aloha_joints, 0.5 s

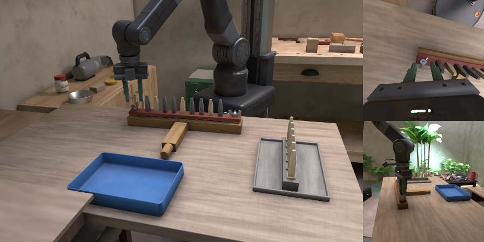R joints 6 33 94 0 53 -48, 504 -114 98, 0 0 -100, -67 74 0, 36. Torso joints 462. Base. Camera 1161 692 469, -68 -61 -41, -65 76 -4
[0.109, 0.584, 1.634, -0.001, 0.924, -0.845, 0.32, 0.462, 0.000, 0.000, 0.000]

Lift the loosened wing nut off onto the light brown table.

[0.106, 0.612, 1.652, -0.007, 0.873, 0.116, 0.32, 0.462, 0.000, 0.000, 0.000]
